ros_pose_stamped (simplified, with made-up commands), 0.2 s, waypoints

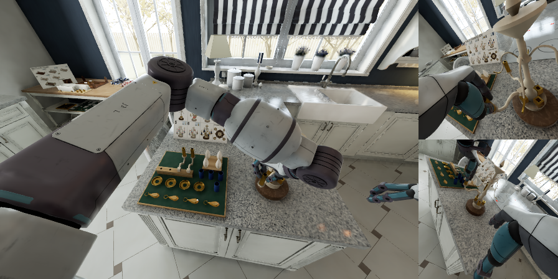R 429 -521 244, 0 -1 -100, 77 64 -1, 119, tips 21 -14 152, 30 130 154, 6 130 154. L 523 -136 209, 8 -1 -100, -71 -70 -5, 9, tips 21 -44 153, 29 -71 154, 5 -75 154. Base. Head 13 40. Camera 128 18 696, 75 17 -64, 22 -98 0
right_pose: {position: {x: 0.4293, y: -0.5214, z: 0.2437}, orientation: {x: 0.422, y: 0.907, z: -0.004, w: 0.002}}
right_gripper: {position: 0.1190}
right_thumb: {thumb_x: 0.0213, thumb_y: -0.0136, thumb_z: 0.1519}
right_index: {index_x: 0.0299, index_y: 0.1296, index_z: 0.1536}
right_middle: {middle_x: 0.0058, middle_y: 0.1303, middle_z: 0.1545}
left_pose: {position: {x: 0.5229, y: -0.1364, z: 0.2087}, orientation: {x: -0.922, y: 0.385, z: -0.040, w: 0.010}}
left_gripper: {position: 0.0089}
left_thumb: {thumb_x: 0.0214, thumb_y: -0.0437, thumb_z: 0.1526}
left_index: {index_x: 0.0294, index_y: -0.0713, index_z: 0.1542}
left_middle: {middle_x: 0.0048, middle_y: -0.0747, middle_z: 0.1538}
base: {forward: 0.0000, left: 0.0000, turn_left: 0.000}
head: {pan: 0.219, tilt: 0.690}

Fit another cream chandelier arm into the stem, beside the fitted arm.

right_pose: {position: {x: 0.4292, y: -0.5206, z: 0.2443}, orientation: {x: 0.422, y: 0.907, z: -0.004, w: 0.002}}
right_thumb: {thumb_x: 0.0212, thumb_y: -0.0135, thumb_z: 0.1519}
right_index: {index_x: 0.0300, index_y: 0.1295, index_z: 0.1536}
right_middle: {middle_x: 0.0057, middle_y: 0.1302, middle_z: 0.1545}
left_pose: {position: {x: 0.5231, y: -0.1365, z: 0.2050}, orientation: {x: -0.922, y: 0.385, z: -0.041, w: 0.009}}
left_gripper: {position: 0.0000}
left_thumb: {thumb_x: 0.0235, thumb_y: -0.0619, thumb_z: 0.1463}
left_index: {index_x: 0.0292, index_y: -0.0597, index_z: 0.1499}
left_middle: {middle_x: 0.0059, middle_y: -0.0660, middle_z: 0.1501}
base: {forward: -0.0001, left: 0.0002, turn_left: 0.000}
head: {pan: 0.217, tilt: 0.690}
